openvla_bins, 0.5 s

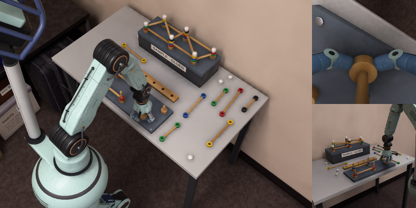R -63 68 1811, 3 57 82, -74 -54 40, 28, tips 0 -23 132, 19 11 132, -19 10 131. Base. Camera 1576, -1 -55 -83

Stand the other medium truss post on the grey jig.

128 131 133 128 128 128 23 128 124 130 133 131 135 123 130 133 128 128 128
